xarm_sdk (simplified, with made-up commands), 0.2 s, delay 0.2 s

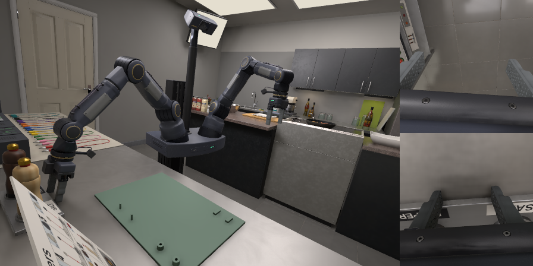R 230 -732 877, 4 -23 -97, 98 19 0, 65. L 483 168 1139, 0 0 -100, 0 100 0, 110. Base. Camera 968 -784 1291, -71 66 -25, 65 75 11
right.set_servo_cartesian([230.2, -732.4, 876.8, -179.9, 13.3, 101.0])
right.set_gripper_position(498)
left.set_servo_cartesian([482.5, 167.9, 1139.2, -180.0, -0.1, -180.0])
left.set_gripper_position(850)
base.move(0.0, 0.0, 0.0)

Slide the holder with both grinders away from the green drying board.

right.set_servo_cartesian([233.1, -748.1, 879.2, -179.9, 15.0, 101.0])
left.set_servo_cartesian([482.8, 167.5, 1139.1, -180.0, -0.1, -180.0])
